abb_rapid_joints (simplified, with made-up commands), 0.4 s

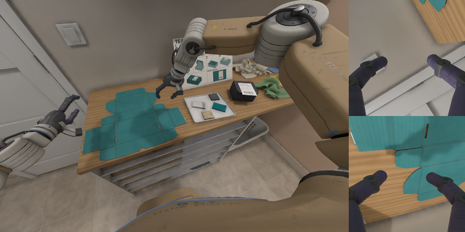R joints 110 14 -115 70 -52 19 64, 553 -110 99, 26 30 -92, -5 95 30, 55, tips 0 -36 146, 0 35 147. L joints 70 63 -100 119 27 -39 41, 553 274 143, 95 -23 -19, -5 50 -87, 56, tips 0 37 146, 0 -36 146. Torso joints 465. Base. Camera 99 -20 481, 63 -19 -76, -28 -96 0
T_ROB_R: MoveAbsJ [109.6,13.8,-114.7,69.9,-52.1,19.0,63.7], v10, fine, tool0;
T_ROB_R: g_MoveTo 55.3;
T_ROB_R: Set_thumb [0.0,-36.4,145.9];
T_ROB_R: Set_index [0.0,35.4,146.5];
T_ROB_L: MoveAbsJ [69.9,63.2,-100.5,118.8,27.0,-39.3,41.1], v10, fine, tool0;
T_ROB_L: g_MoveTo 55.9;
T_ROB_L: Set_thumb [0.0,36.8,145.8];
T_ROB_L: Set_index [0.0,-35.7,146.5];
Set_torso [465.0];
Set_base [0.0,0.0,0.0];

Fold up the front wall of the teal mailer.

T_ROB_R: MoveAbsJ [105.8,13.7,-115.1,67.7,-48.3,17.0,62.2], v60, fine, tool0;
T_ROB_R: g_MoveTo 55.4;
T_ROB_R: Set_index [0.0,35.8,146.6];
T_ROB_L: MoveAbsJ [92.1,57.4,-100.2,102.7,-23.6,-9.0,57.8], v300, fine, tool0;
T_ROB_L: Set_thumb [0.0,36.8,145.3];
T_ROB_L: Set_index [0.0,-35.5,146.6];
Set_torso [468.5];
Set_base [0.1,0.2,0.0];
